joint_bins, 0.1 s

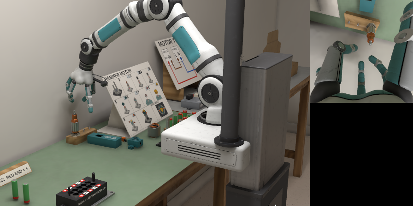R joints 5 34 88 0 36 -55, 746 -64 1046, 37 -4 -93, 60 77 21, 42, tips 0 -29 147, 113 -37 129, 17 23 146, -17 23 146, -113 -37 129. Torso joints 722. Base. Camera -582 1463 1594, 50 -82 -27, -85 -52 0

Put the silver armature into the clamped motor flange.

127 133 119 127 140 129 68 128 128 128 128 128 128 128 128 128 128 128 128 128 128 128 128 128 128 128
